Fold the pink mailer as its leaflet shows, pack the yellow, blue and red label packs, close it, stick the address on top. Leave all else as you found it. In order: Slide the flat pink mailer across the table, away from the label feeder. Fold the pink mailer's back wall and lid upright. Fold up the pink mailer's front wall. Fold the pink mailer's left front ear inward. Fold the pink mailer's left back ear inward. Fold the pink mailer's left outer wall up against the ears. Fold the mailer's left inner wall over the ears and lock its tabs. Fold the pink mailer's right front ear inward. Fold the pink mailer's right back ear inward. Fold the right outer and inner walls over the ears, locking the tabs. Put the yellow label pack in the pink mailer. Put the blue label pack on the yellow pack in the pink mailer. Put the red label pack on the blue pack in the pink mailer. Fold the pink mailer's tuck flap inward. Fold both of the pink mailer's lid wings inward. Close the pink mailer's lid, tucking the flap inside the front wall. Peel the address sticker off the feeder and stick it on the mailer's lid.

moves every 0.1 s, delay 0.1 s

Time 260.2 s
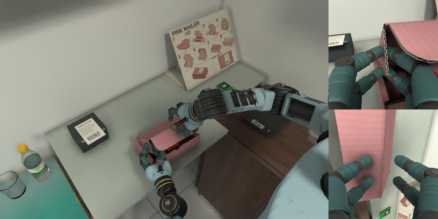C546 R510654382464583543447444564031t519476631i519524631m481523631r481477631e593635390 L483673367462504592592504538000t519507631i519494630m481495630r481507631e510672240

Rr500499501
R501500500 Lt500482490i500521488m500522488r500470479
Lt500494497i500507497m500508497r500489495
Lt500501500i500499500m500499500r500501500e504501500
Lt500503500i500497500m500497500r500503500
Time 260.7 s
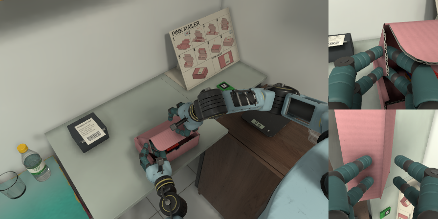C546 R510654382464583543447444564031t519476631i519524631m481523631r481476631e593635390 L483673367462504592592504538000t519507631i519493630m481494631r481508631e510672240

Lt500505500i500495500m500495500r500505500
Lt500517500i500482500m500481500r500516499
Rr500499500 Lt500526500i500470500m500469499r500528499
L501499499t500533500i500464501m500463500r500535500
Lt500525500m500473500r500526500
